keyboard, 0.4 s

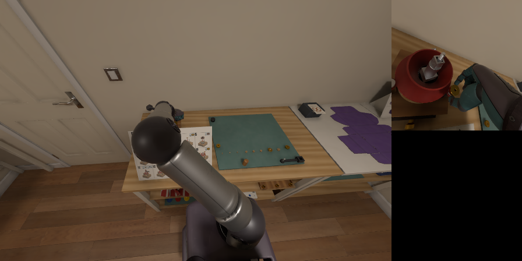R -128 599 576, -1 100 1, 30 0 95, 18, tips 15 24 124, 16 69 125, 7 45 69, -10 41 62, -22 41 56. Base. Camera 759, 0 76 65, 100 0 0

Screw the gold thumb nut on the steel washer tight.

> x15 thumb -8 12 0 index 10 -11 -1
